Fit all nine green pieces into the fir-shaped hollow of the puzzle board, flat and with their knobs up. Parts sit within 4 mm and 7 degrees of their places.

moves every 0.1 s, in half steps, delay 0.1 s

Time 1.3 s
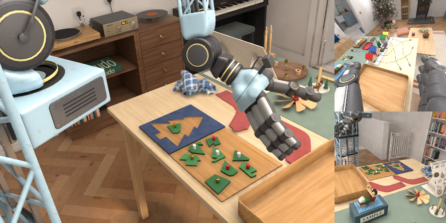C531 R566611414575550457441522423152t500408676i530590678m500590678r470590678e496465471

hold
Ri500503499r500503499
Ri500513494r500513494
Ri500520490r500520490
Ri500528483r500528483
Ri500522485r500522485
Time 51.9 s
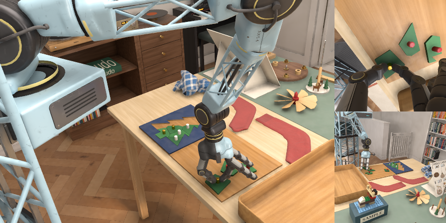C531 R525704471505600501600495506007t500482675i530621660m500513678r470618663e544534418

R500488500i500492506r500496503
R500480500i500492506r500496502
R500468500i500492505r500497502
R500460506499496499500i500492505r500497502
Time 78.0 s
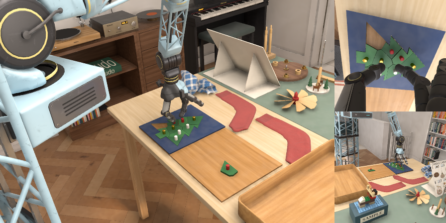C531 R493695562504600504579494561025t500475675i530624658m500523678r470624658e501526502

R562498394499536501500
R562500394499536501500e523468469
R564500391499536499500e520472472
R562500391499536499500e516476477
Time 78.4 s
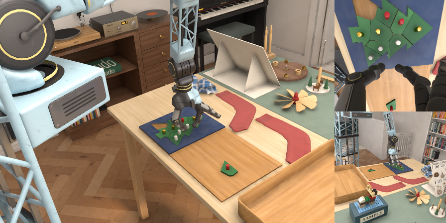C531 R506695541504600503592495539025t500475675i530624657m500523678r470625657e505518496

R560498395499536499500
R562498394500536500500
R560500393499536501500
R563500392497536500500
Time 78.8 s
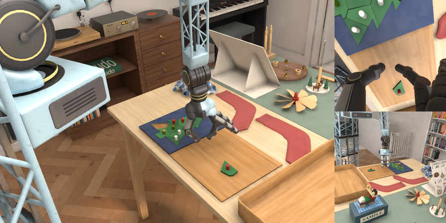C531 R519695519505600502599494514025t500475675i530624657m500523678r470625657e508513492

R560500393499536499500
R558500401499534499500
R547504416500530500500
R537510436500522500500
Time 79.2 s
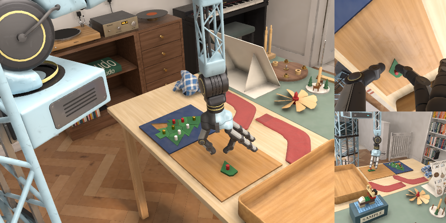C531 R531695497506600500599494489025t500475675i530624657m500523678r470625657e514512485

R522512461500512500500
R508510485
R501508496499502499500
R500504500
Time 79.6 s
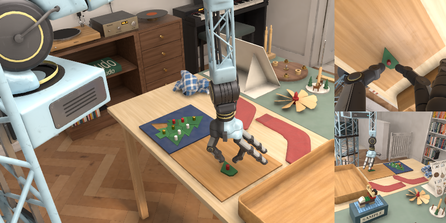C531 R537697488505600500597495478025t500475675i530624657m500523678r470625657e519513479

hold
hold
hold
R499506499
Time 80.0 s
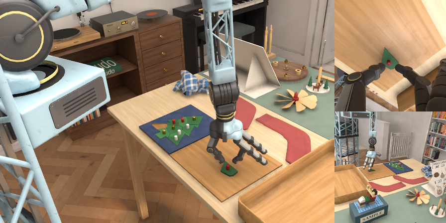C531 R537697488506600499597494478025t500475675i530624657m500523678r470625657e518514481

R497514500
R497522500
R497524500t500501501
R500520500t500504501m500496501
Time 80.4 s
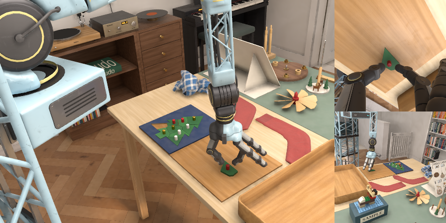C531 R536700488506600499597494478025t500475675i530624657m500523678r470625657e518516482

R499512501
R500506500t500505500m500496500
Rt500506500m500494500
Rt500506500m500494500
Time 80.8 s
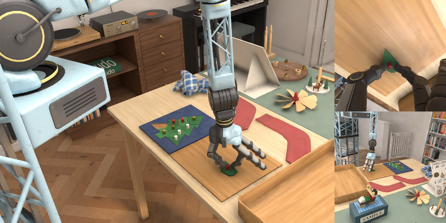C531 R536703488506600499597494478018t500478676i530624657m500520678r470625657e517519484

Rt500506500m500495500
Rt500501500m500498500
Rt500508497i500498502m500488495r500499501
Rt500517492i500495504m500473487r500496504
Rt500526486i500493506m500461477r500492507
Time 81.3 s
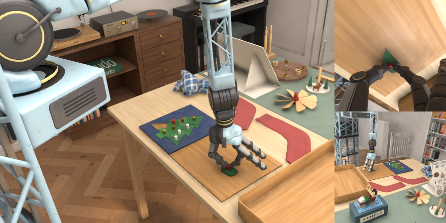C531 R536703488506600499597494478010t500483676i530624657m500516679r470625657e517519484

Rt500526486i500493506m500461477r500491507
R500496500t500526487i500492506m500461477r500492506
R500488500i500492506r500492506
R500480500i500492506r500492505
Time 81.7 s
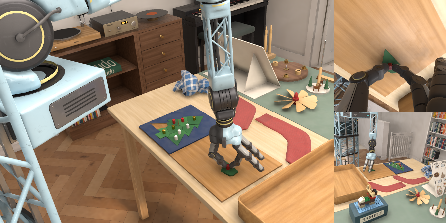C531 R536703488506600499597494478006t500485675i530616664m500514678r470615665e517519483

R497470500i500492505r500492505
R496462504500498500500i500494504r500493504
R485464519500494500500i500497502r500492504
R472474534499488501500i500497502r500493504
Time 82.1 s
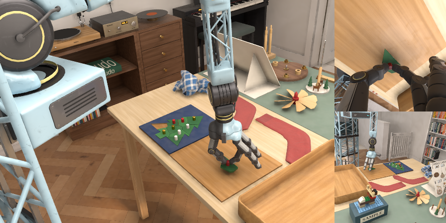C531 R536697488506600499597494478006t500485675i530606671m500514678r470606671e516514482

R453486560499480501500i500498501r500493503
R438496579500472500500i500499500r500494503
R426500592500468500500
R424500595500468500500i500498501r500497501e440502562
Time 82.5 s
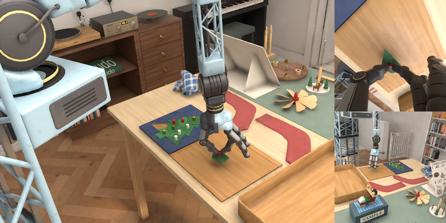C531 R527694499505600500599495491006t500485675i530604673m500514678r470597675e510510490

R425500594500468500500i500495502e448502550
R428500594500468500500e457506542
R426500595500468500500e465508533
R424500595500468500500i500495502e470508527
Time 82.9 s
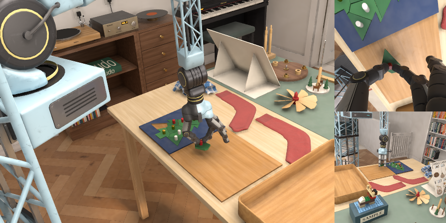C531 R512694518506600501599494514006t500485675i530600674m500514678r470594676e498511501

R425502594501468501500e476514524
R428500594501468501500e481518521
R425500594501468501500e482520519
R424500595501468499500e481524521
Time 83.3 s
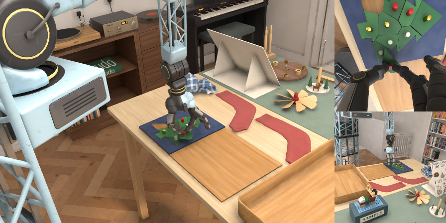C531 R496694538505600502593495536006t500485675i530595676m500514678r470594676e493513506

R425502594501468499500e481528521
R426502592501468501500e480532522
R432504587501470501500e480536522
R440508575501474501500
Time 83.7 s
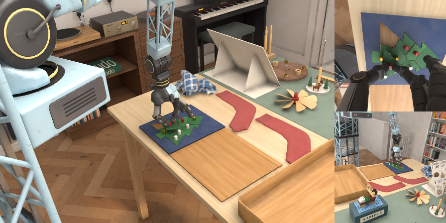C531 R481694557505600504582494557006t500485675i530595676m500514678r470594676e489519510

R457514553500482500500
R476522529500490500500
R489522512
R497518503
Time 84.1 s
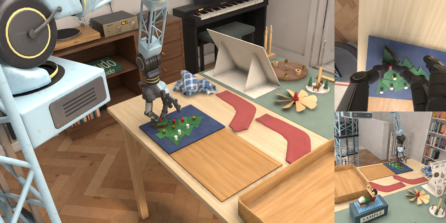C531 R471697569504600504573494568006t500485675i530595676m500514678r470594676e486526513

R500510500503500500500
hold
hold
hold
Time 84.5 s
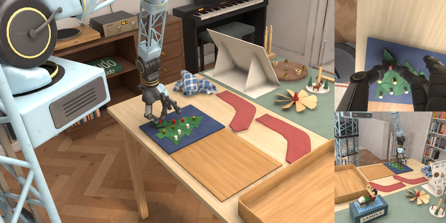C531 R471699569504600505573494568006t500485675i530595676m500514678r470594676e485528514

R500500503492502490500
R499502504485502484500
R493506507485502484500
R496508504491502489500
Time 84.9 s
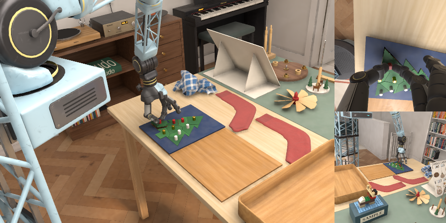C531 R471700570511599499573493568006t500485675i530595676m500514678r470594676e481529517

R496506502
R496504502
R497504500504498504500e517502491
R503506497510498509500e532500483
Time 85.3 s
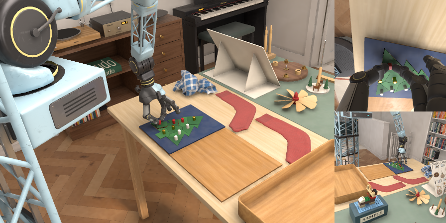C531 R470701570514599496574492567006t500485675i530595676m500514678r470594676e476531520

R507510493515500513500
R507510493515500514500m500460476
R501508496509500508500
hold
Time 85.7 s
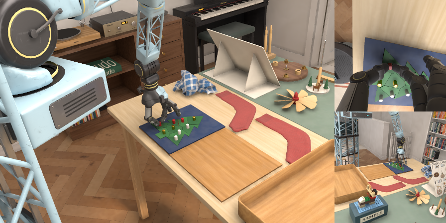C531 R471703569506600505574492567006t500485675i530595676m500514678r470594676e482531516

hold
R500502500t500519491m500469483
Rt500507498m500489496
Rt500499500m500500501
Rm500501500
